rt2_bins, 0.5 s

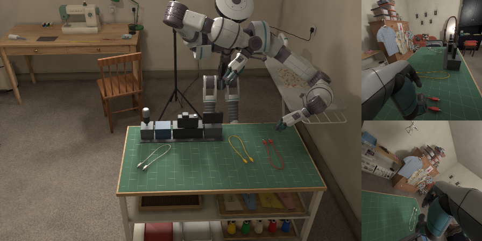R 564 -103 427, 3 -36 -93, 72 -64 27, 10, tips 24 37 133, 26 79 135, 9 55 93. L 611 213 136, -34 -30 -89, -52 85 -8, 9, tips 24 -37 133, 26 -79 135, 8 -54 93. Base. Camera 2135 -477 1319, -81 6 -58, 8 100 -1

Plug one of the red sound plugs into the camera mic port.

0 120 138 80 127 150 59 235 128 128 128 128 128 128 128 128 128 125 116 113 128 140 102 235 128 128 128 128 128 128 128 128 128 128 128 128
